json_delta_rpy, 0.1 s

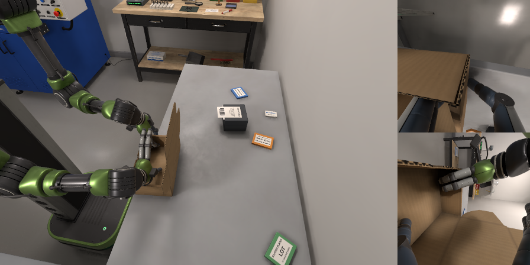R 552 25 107, 0 98 -22, -16 22 96, 126, tips 0 -98 131, 12 102 128, -12 102 129. L 513 120 24, 36 -13 -93, -2 99 -14, 3, tips 0 13 144, 12 -8 145, -12 -7 145. Base. Camera 803 -412 753, -11 65 -75, 99 17 0

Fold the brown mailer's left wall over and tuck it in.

{"right": {"position": {"x": 0.2, "y": -0.8, "z": -0.5}, "thumb": {"thumb_x": 0.0, "thumb_y": -1.7, "thumb_z": -0.4}}, "left": {"position": {"x": 0.0, "y": 0.4, "z": 1.0}, "rotation": {"roll": -1.9, "pitch": -0.1, "yaw": -0.4}, "grip": 0.00}}
